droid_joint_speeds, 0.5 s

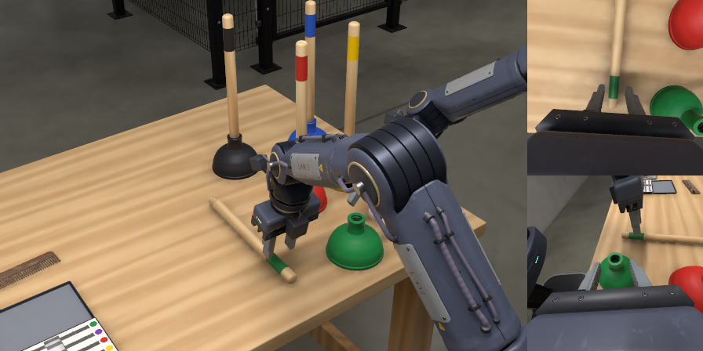R joints 4 36 -3 92 44 64 59, 504 -84 95, 0 84 -54, 100 0 0, 52. L joints -23 42 -10 84 -18 46 12, 577 78 56, 25 -7 -96, -24 -97 0, 37. Torso joints 407. Camera -97 790 869, 59 -59 -56, -72 -69 -3

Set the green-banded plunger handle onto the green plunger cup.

[-0.05, 0.12, 0.05, 0.06, 0.08, -0.20, -0.06, 0.58, 0.02, 0.13, -0.03, 0.03, -0.03, -0.16, 0.03, 0.70, 0.000]
